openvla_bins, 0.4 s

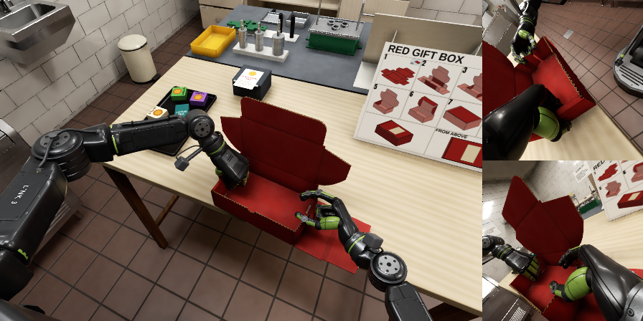R 154 120 705, -87 -7 48, 34 -79 50, 38, tips 23 25 124, 24 77 126, 9 78 126, -10 40 65, -21 39 58. L -30 72 820, -5 52 85, -86 -46 23, 4, tips 15 -29 124, 21 -48 125, 4 -48 123, -12 -50 121, -27 -48 109. Base. Camera 1549, -5 -63 -77

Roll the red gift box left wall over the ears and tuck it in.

126 107 105 129 130 123 118 128 127 128 128 128 128 128 128 128 128 128 129 127 128 129 129 125 125 128 128 128 0 128 128 128 128 128 128 128 128 128 128 128 128 128 128 128 128 128 128
